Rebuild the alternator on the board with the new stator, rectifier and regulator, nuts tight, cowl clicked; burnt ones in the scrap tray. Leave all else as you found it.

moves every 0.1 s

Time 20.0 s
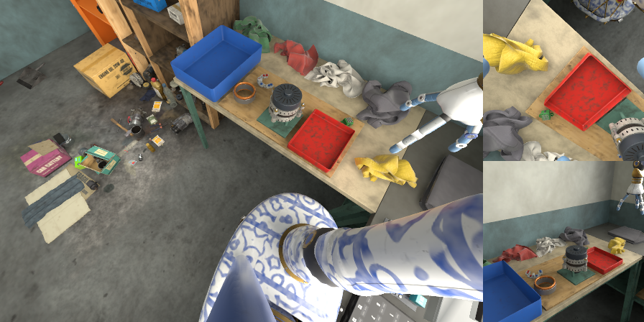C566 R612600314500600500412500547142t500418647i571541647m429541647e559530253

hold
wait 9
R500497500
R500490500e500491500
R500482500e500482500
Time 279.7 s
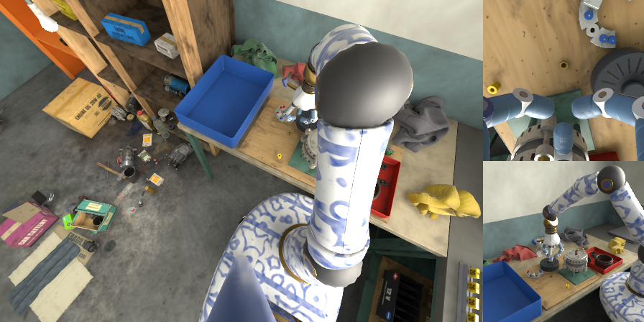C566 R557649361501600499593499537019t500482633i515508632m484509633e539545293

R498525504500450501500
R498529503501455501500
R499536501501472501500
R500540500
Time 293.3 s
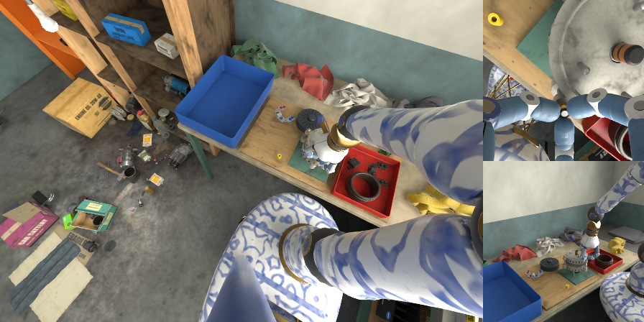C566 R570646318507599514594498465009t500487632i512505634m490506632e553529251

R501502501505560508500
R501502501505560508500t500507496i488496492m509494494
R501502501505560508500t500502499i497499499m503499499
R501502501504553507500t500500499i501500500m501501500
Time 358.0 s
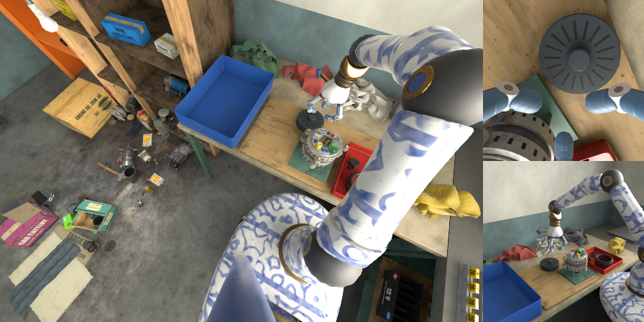C566 R580650370494600500600506504043t500470632i526515632m475515633e572551299

R498534523501500494500
R499530512501500496500
R500524505
R500513501
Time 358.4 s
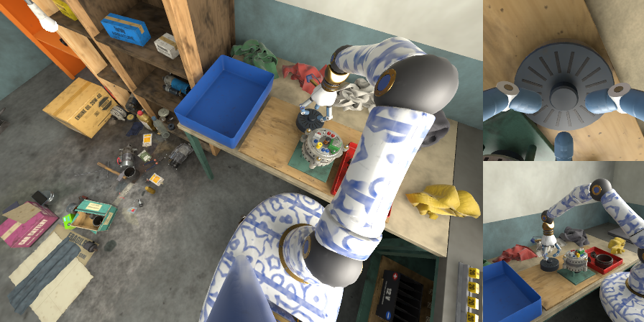C566 R580662377499600500600501504043t500470632i526515632m475515633e571559307

R500504500
hold
hold
R501507499500501500500
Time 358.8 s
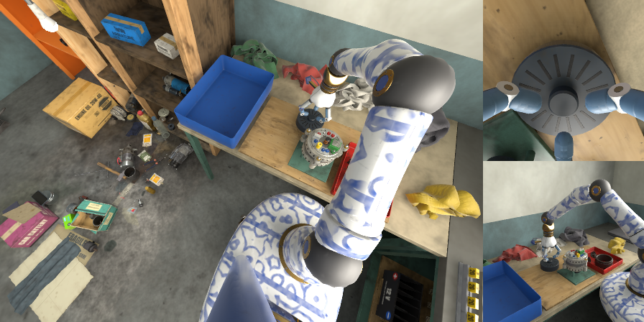C566 R580663377499600500600501504043t500470632i526515632m475515633e571559307

R501513498500502499500
R501516499
R500513499t500504500i498499500m503498499
R500509500t500509500i493496500m507495499
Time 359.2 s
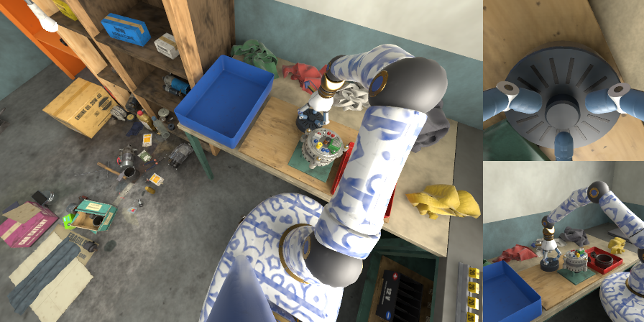C566 R580669376500600500600500502042t500471632i525515632m475515633e571561309

R500505500t500512500i490494500m510494500
Rt500510500i490494500m509494500
Rt500502497i494496496m506496496
Rt500509492i487492488m515491487
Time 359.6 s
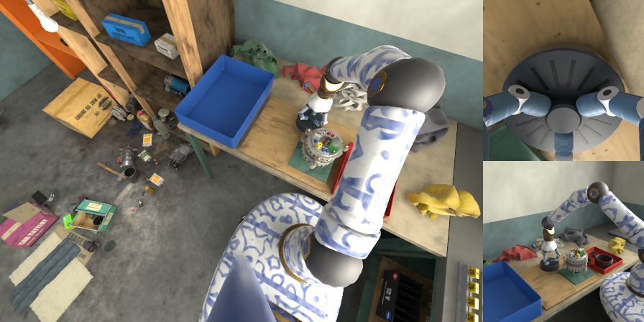C566 R580670377500600500600500502027t500478633i518511633m481511633e571562310

Rt500515488i480489481m521487480
Rt500515490i482490484m520488483
Rt500514491i482490485m520488484
hold
R500499500
R500495500
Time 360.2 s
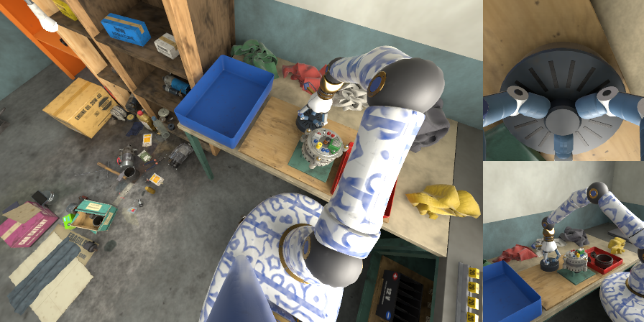C566 R580670376500600500600500502026t500478631i518510631m482511631e571562310

R500490500
R500486499
R500485499
R500489500
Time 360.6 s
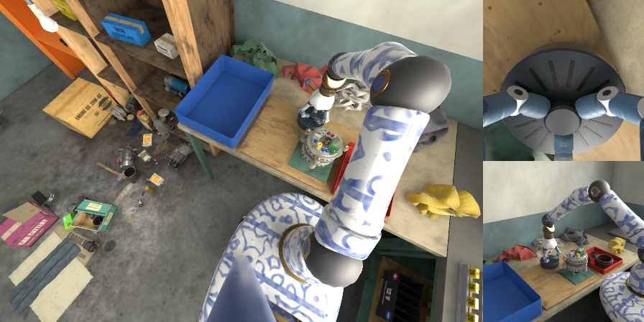C566 R580665376500600500600500502026t500478631i518510631m482511631e571560308

hold
hold
hold
R500486500500498500500m519487484
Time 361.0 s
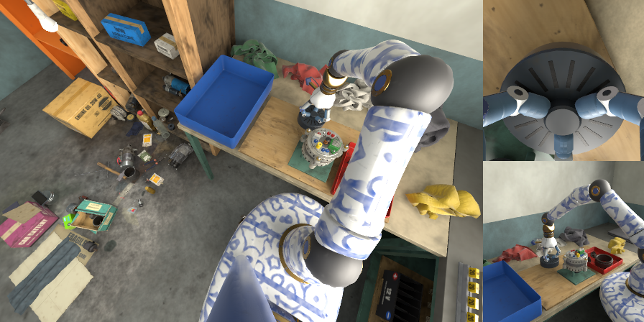C566 R580664376500600500600500502026t500478631i518510631m482511631e570559308

R500471500500494500500
R500457498500486500500
R500450495499478500500
R500448487499473500500
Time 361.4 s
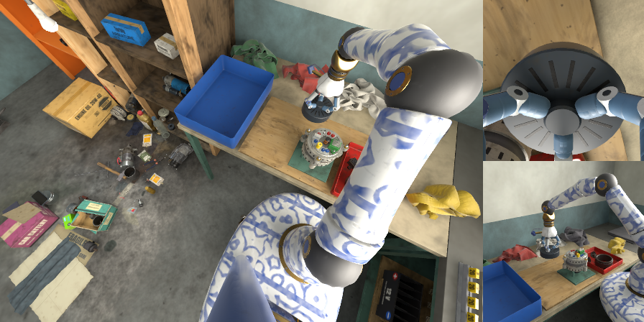C566 R580645375500600500597500526026t500478631i518510631m482511631e570553302

R500451476499471501500
R500460462500470501500
R499471452500470501500
R498483446499470500500
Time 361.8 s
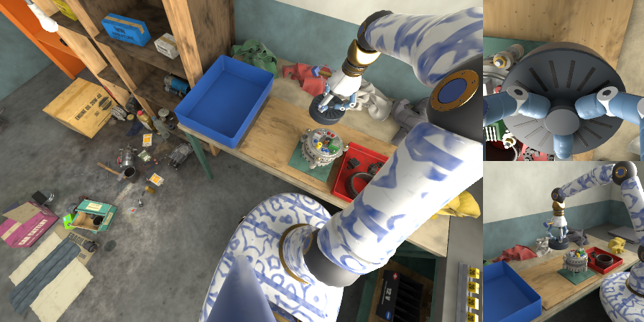C566 R579630358500600501576500565026t500478631i518510631m482511631e569541285

R498492445498472500500
R498498450498476500500
R498501457499481501500
R499504467499488501500i482490486m518486484
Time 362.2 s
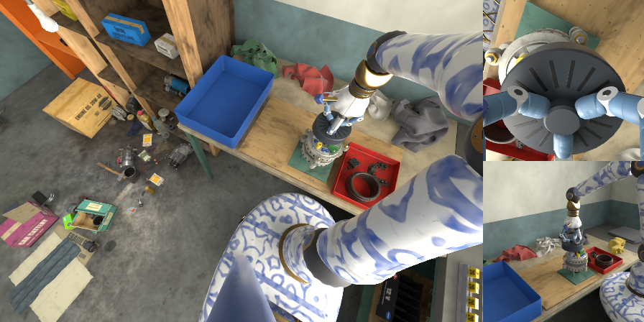C566 R579630339500600500552500586026t500478631i518510631m482511631e564533268

R499506475499494500500
R500505487
hold
hold
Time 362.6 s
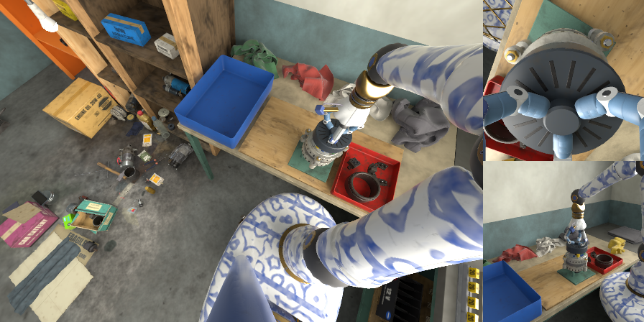C566 R579631334500600499549500587026t500478631i518510631m481510631e562532264

R500500500
R500501499t500516489i480489484m521485481
R499506500500499501500t500517488i479488482m522484479
R499512501t500518488
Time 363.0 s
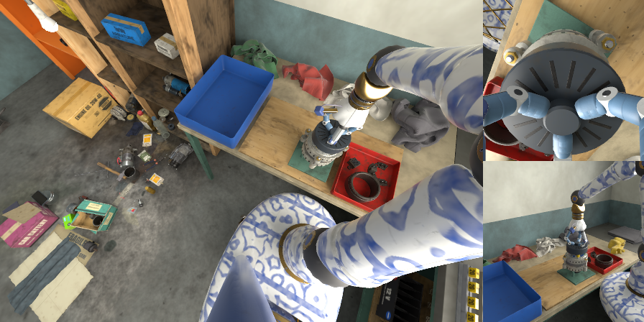C566 R579633334499600499548501587026t500478631i517510631m481510631e562532265

R499514501500499500500
R499513500
R500511499
R500509499
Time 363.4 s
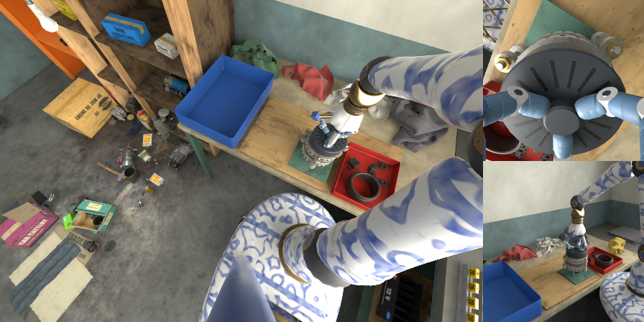C566 R578639334500600499548501588026t500478631i517510631m481510631e564533267

R500508500
R500508500
R500510500
R500513500
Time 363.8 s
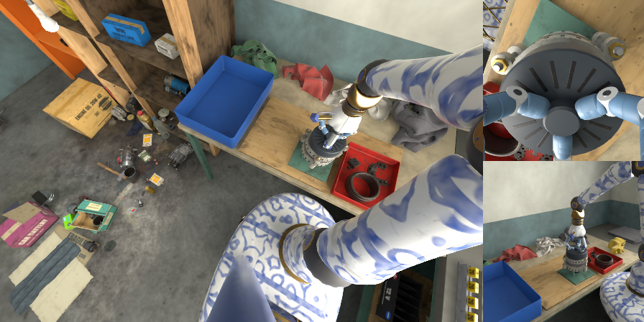C566 R579640334500600500548500588027t500478630i518510630m481510630e564533269

R500516500i478487481m524487480
R500517500
R499517500
hold
hold
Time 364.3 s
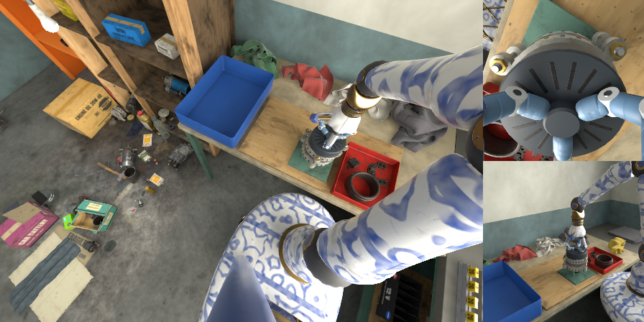C566 R579641335500600500548500588027t500478629i518510629m481511629e565533269

R500509500
R500503500
R500499500
R500497500
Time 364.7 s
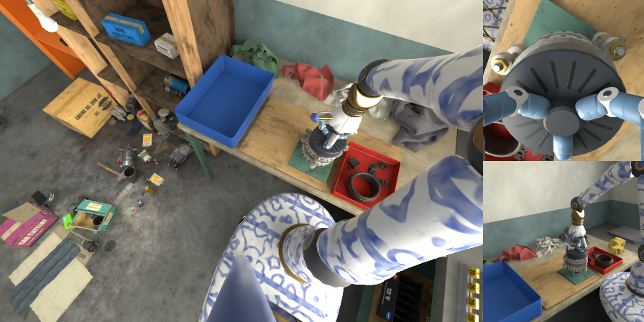C566 R578640334500600499548501588026t500478630i518510630m481510630e564533268

R500496500
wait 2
Rt500514491i482490486m519489485
Rt500505497i493496496m507496496
Rt500499500i501500500m500500501
Rt500499500i501501500m499501500
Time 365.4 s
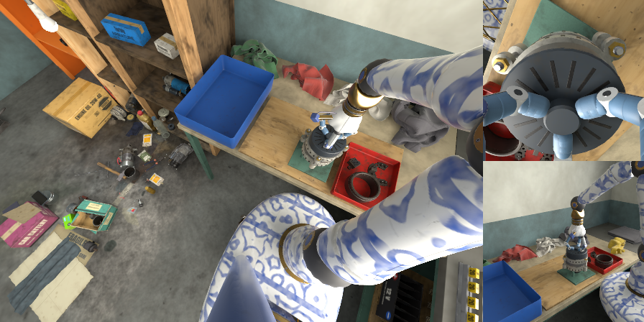C566 R578640334500600499548501588027t500477632i518510631m481511632e564533268

Rt500498499i502501499m499501499
Rt500498499i502501499m498501499
Rt500494500i505503500m495503500
Ri505503501
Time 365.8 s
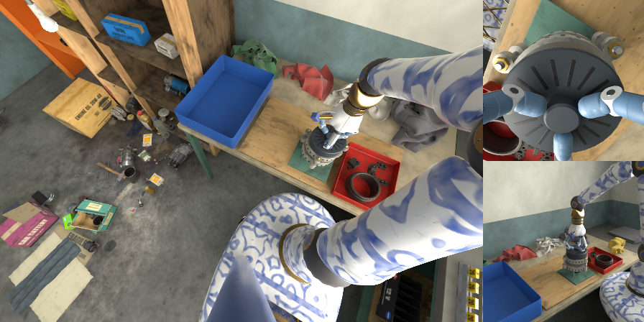C566 R578639334500600499548501588034t500474631i521512631m478512631e564533268

Rt500497501m497502501
Rt500499501i502501501
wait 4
R500499500t500498500i503501500m498501500
R500490500t500495504i508504506m493504506
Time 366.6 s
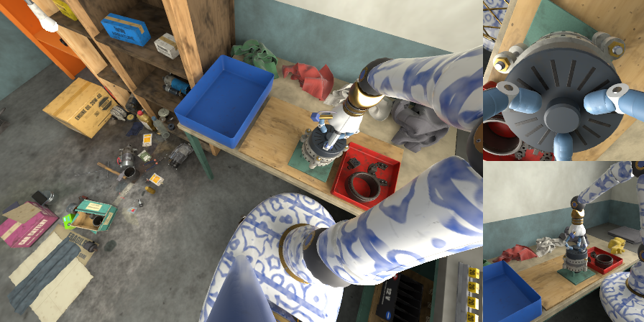C566 R578639334500600499548501588043t500470632i525514632m475514632e564533267

R499480499t500490510i512507513m488507513
R498469493t500488513i511507513m488507513
R496462486
R494458479
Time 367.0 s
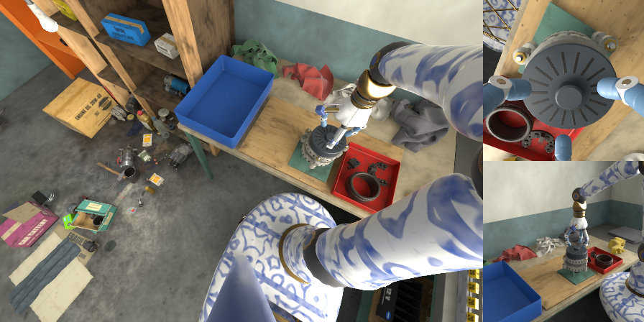C566 R578627331500600500548500588072t500457646i538522646m461522646e559530260

R493459476
R493464476
R493469478t500498500
R494476481
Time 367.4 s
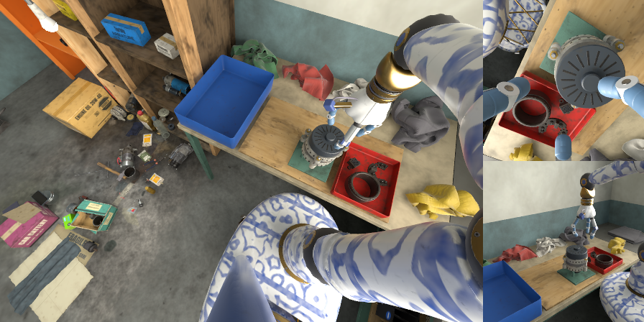C566 R575612321500600500548500588074t500456647i539523647m460523647e549529247

R496482486t500499500
R498490492
hold
hold
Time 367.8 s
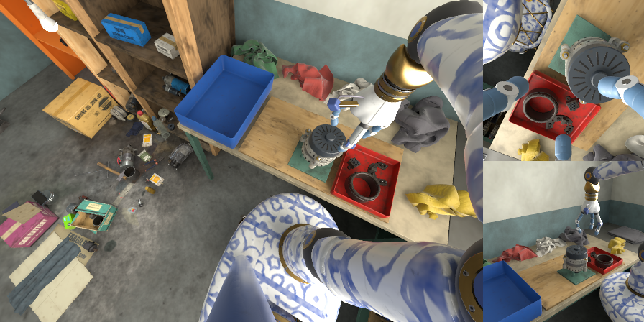C566 R573607317500600500548500588074t500455647i539523647m460523647e546529242

hold
hold
hold
hold
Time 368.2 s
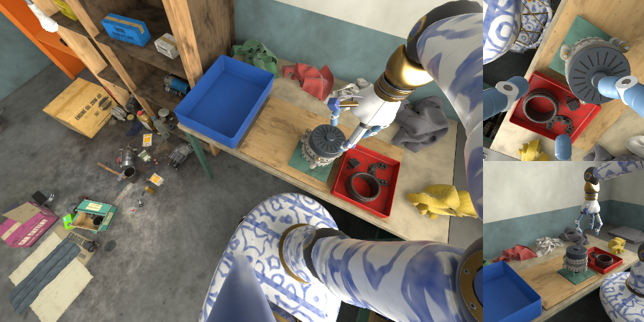C566 R573607317500600499548501588074t500455647i539523647m460523647e546529243

hold
hold
hold
hold
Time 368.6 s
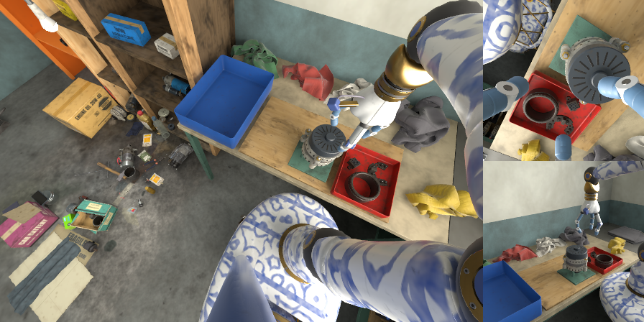C566 R573607317500600499548501588074t500455647i539523647m460523647e546529243

done
